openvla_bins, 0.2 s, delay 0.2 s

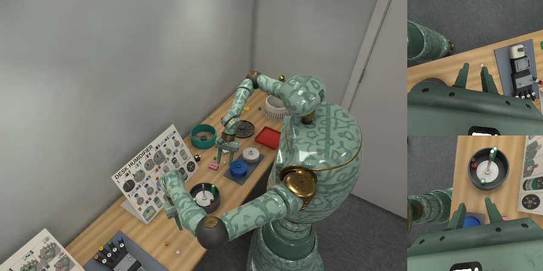R 101 133 1401, -12 94 32, -95 -21 25, 45. L -75 354 1136, 19 88 42, -91 33 -27, 28. Base. Camera 1251, -6 -72 -69

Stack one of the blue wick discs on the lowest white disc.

150 128 153 125 119 119 104 128 128 128 128 128 128 66 128 128 128
